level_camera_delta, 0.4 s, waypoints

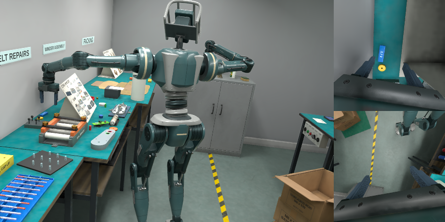R 323 332 2080, 0 100 0, -92 0 -38, 110. L -660 554 1680, 0 100 -1, 99 0 -13, 77. Base. Camera 644, 4 30 95, 99 -12 0

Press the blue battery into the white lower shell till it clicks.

R500500500 L494554498500498500500 B500500500
